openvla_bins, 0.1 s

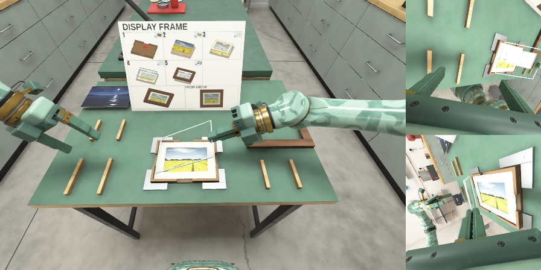R 27 5 487, -90 30 32, 44 58 68, 2. L -312 17 452, 50 52 70, 87 -30 -39, 110. Base. Head 0 52. Camera 499, 0 -61 -79

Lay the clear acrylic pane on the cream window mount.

128 128 128 128 128 128 0 128 128 128 128 128 128 255 128 128 128 128 128
